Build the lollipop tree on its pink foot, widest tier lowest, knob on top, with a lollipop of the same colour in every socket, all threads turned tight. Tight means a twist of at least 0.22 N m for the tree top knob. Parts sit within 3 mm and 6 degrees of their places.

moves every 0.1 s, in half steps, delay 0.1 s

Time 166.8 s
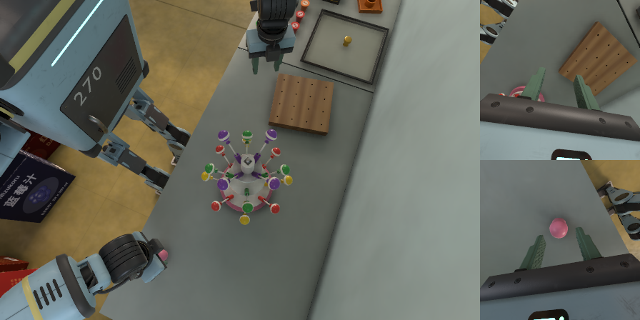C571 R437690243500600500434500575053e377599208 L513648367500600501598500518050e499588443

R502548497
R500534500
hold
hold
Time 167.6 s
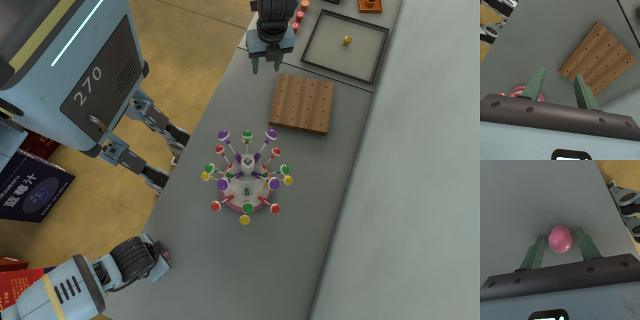C571 R437697242500600500434500575035e380602209 L513648367500600501598500518050e499588443

hold
hold
hold
R502482501500500500490
R502450504
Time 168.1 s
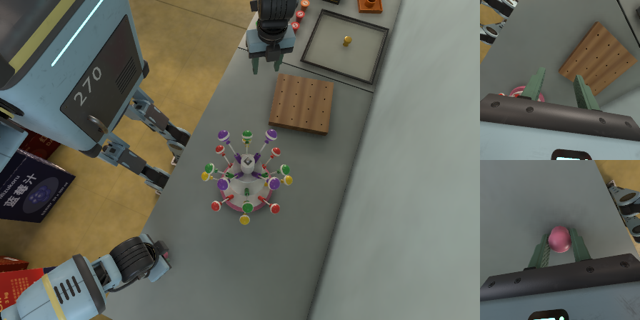C571 R437696242500600500434500575034e379602209 L513648367500600501598500518050e500588443

R506420513
R511406527
R517402535e509470497
R522404539
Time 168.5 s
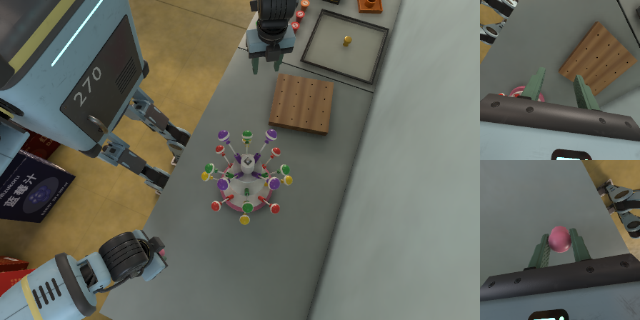C571 R439677247501600500434501575034e377596208 L513648367500600501598500518050e500588443

R528406542
R532408542
R538412544
R543414547e562464507
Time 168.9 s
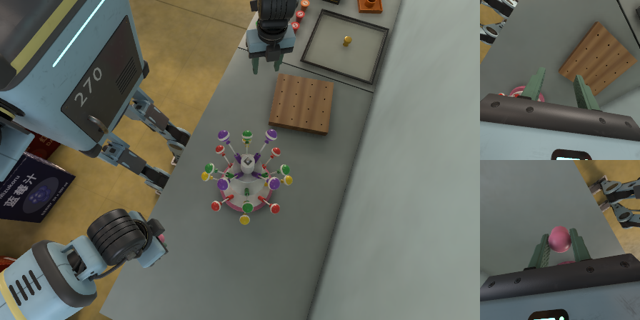C571 R446657256500600500434500575034e386590208 L513648367500600501598500518050e500588443

R548418548e571460513
R552420548e574460518
R555426551e578462523
R561428552e580458531
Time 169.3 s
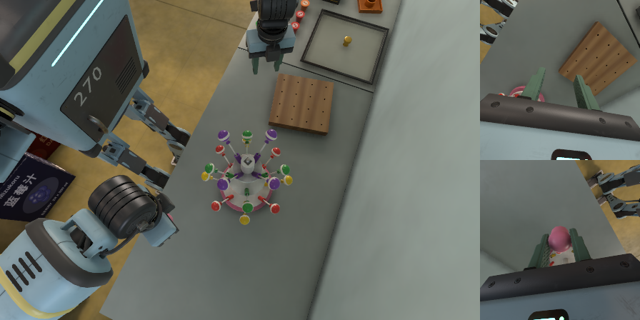C571 R457640267500600500434500575034e402582212 L513648367500600501598500518050e500588443

R563432553
R565432554
R566436553
R570438553
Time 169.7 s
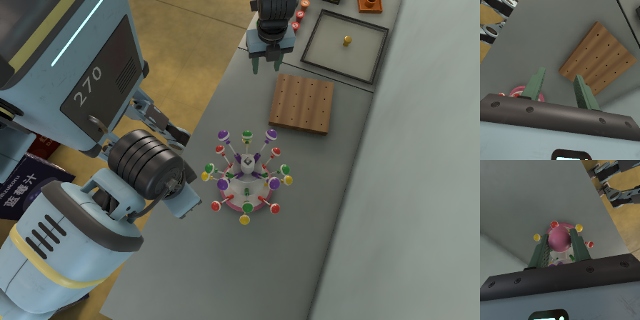C571 R470625279500600500434500575034e418574221 L513648367500600501598500518050e500588443

R575446554
R581460555
R586484551e566486563
R589514544e564498563
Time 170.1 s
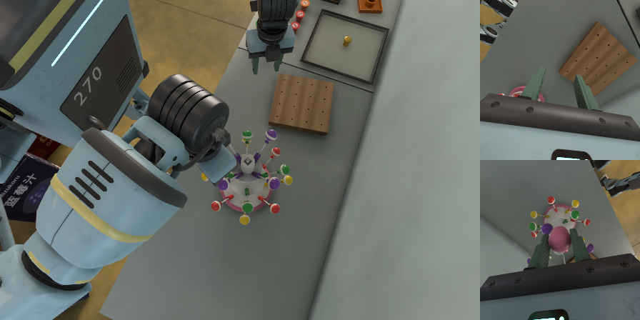C571 R485617289499600500434499575034e434569234 L513648367500600501598500518050e500588443

R577538532
R555552519
R529546507
R510526499
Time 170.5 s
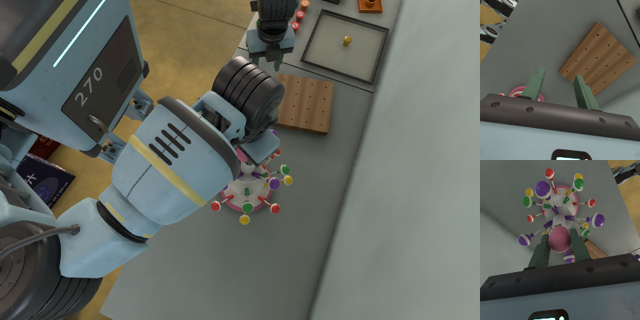C571 R499625296499600500434500575034e442573243 L513648367500600501598500518050e500588443

hold
hold
hold
R500512500
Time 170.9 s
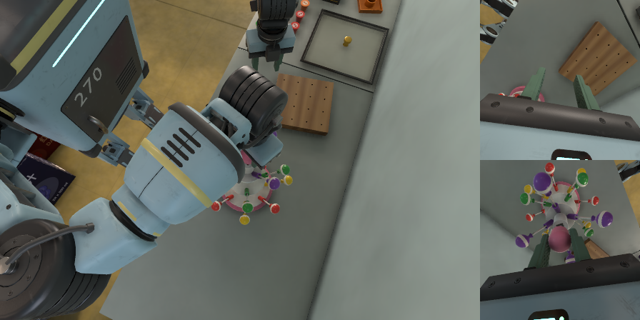C571 R500627295500600500434500575034e442574243 L513648367500600501598500518050e500588443

R497522501500500500504
R497524501
R500518500500500500506
R500516500
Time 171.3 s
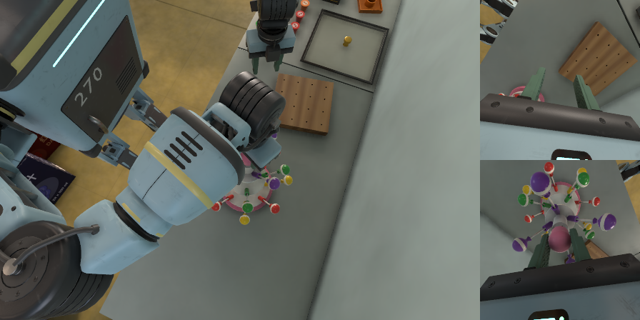C571 R499631296500600500434500575034e443576242 L513648367500600501598500518050e500588443

R500514500500504500500
R500510500500522500500
R501502498498546499500e499492502
R501502498498574499500 L500500500
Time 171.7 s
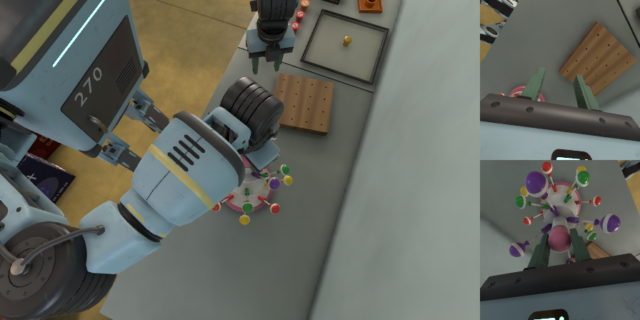C571 R499633296500600500442500582034e443576242 L513648367500600501598500518050e500588443

R500502500500596500500
R500502500498608499500e499488502
R500502500498610499500
R500502500500608500500e498486503
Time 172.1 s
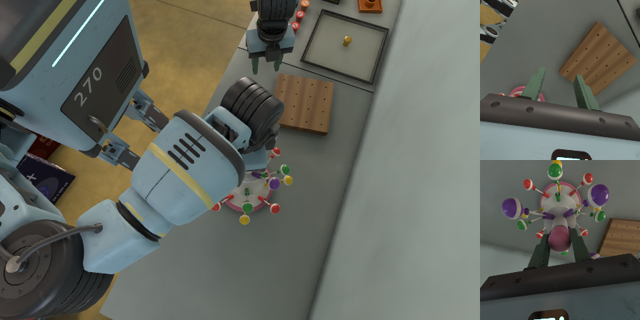C571 R499633296500600500509500600034e443574242 L513648367500600501598500518050e500588443

R500502500500608500500
R500502500498608499500
R500502500501608498500e499488502
R500502500501610498500
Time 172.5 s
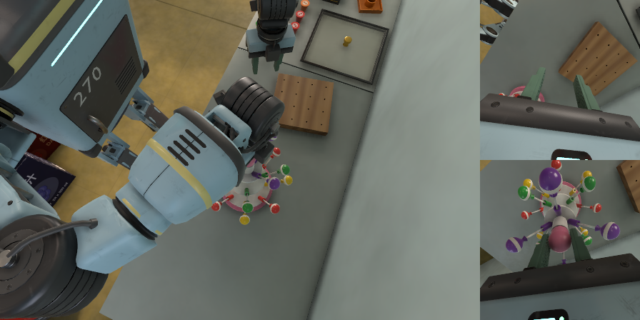C571 R499633295500600500577500563034e442571243 L513648367500600501598500518050e500588443

R500502500500610500500
R502502501500608500500e499486504
R502502501498606499500
R502502501498588499500
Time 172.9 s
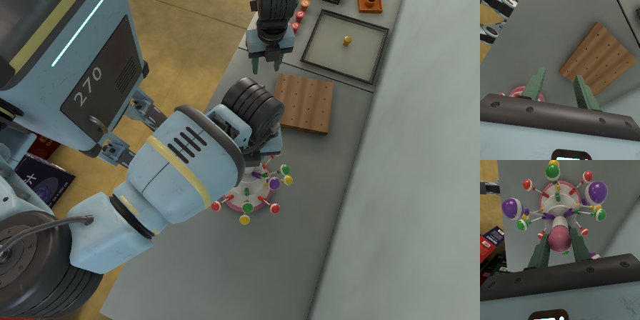C571 R499633295499600500598501479034e442569244 L513648367500600501598500518050e500588443

R502502501501562498500
R502502501501534498500
hold
hold
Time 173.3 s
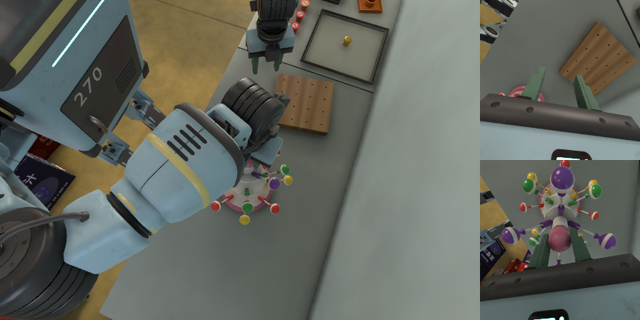C571 R499633295499600500587501451034e442568244 L513648367500600501598500518050e500588443

hold
R500500500500500500500
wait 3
R502502501500476500510
R502502501500448500508
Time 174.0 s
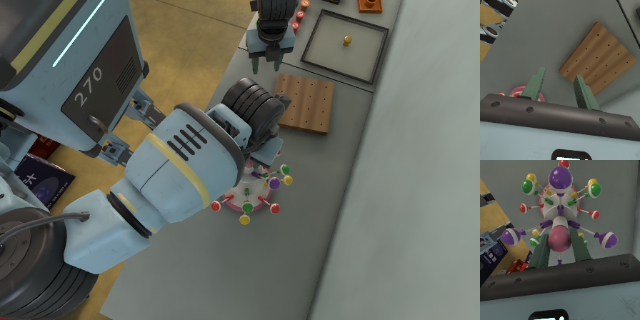C571 R499633296499600500590501457040e442568244 L513648367500600501598500518050e500588443

R502502501500420500500
R500500500500400500500e501510496
R500500500501390498500
R500500500500388500500
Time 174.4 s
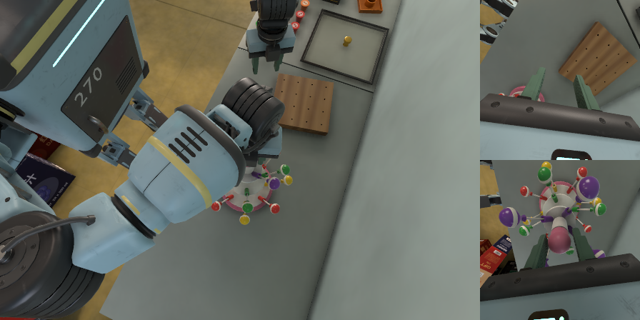C571 R499633296500600500599500513042e442571243 L513648367500600501598500518050e500588443

R500500500500388500500e501512498
R500500500502388501500
R500500500502386501500
R500504500500386500500e503512499
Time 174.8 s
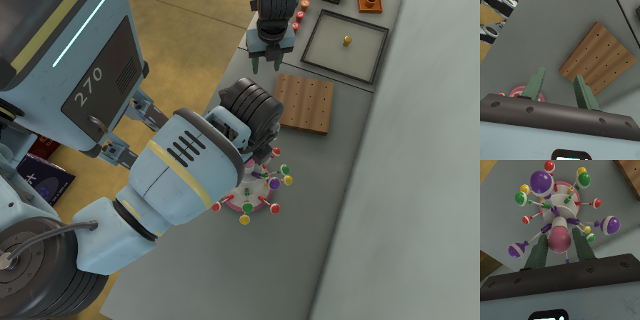C571 R499633296500600501549499587042e442575242 L513648367500600501598500518050e500588443

R500500500500386500500
R500500500500388500500
R500502500502388501500e503510499
R500500500500388500500
